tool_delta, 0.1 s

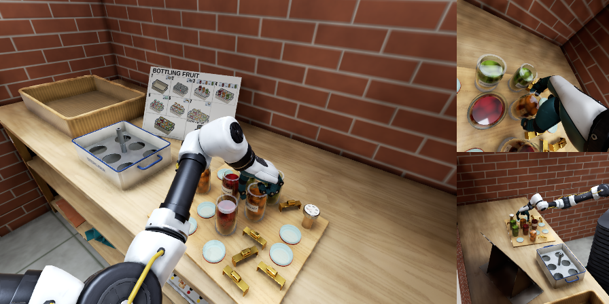R 95 426 435, 0 100 0, 96 0 27, 61, tips 15 9 124, 23 85 125, 7 85 125, -10 40 66, -22 39 60. Base. Camera 525, 2 56 83, 100 -4 0

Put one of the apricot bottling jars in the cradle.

R500500500500500500494t500506500i500494500m500495500r500500500l500499499 B500500500
